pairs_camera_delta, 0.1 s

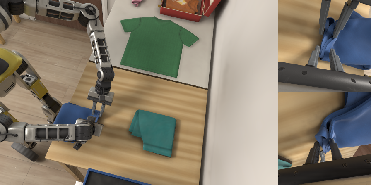R -215 147 1050, -2 -1 100, -96 -28 -3, 27. L -201 98 1080, -26 85 46, -96 -28 -3, 27. Base. Camera 1836, 8 -50 -86

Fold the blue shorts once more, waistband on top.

R: position x=+9 y=-5 z=-13 rotation rx=-0.8 ry=+3.4 rz=-1.5 | L: position x=+9 y=-5 z=-13 rotation rx=-1.1 ry=+3.5 rz=-2.1 | base forward=+0 left=+0 turn_left=+0.0
